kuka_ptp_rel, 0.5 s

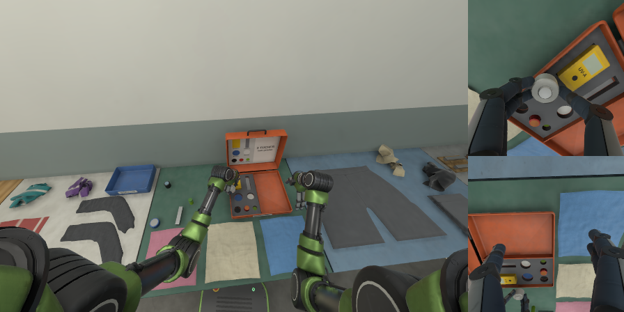R joints 12 2 119 15 -84 160, 508 -280 183, 0 0 -100, -98 -21 0, 126, tips 0 -75 146, 12 74 147, -12 74 147. L joints -18 14 85 15 -63 156, 589 33 81, 0 0 -100, 77 -63 0, 35, tips 0 26 145, 12 -26 146, -12 -25 146. Torso joints 716. Base. Camera 113 2 900, 67 3 -74, 4 -100 0

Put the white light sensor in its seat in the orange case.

L: PTP_REL {A1 -8.46, A2 3.68, A3 -6.80, A4 -5.56, A5 4.60, A6 8.55}
L: GRIP(19.8)
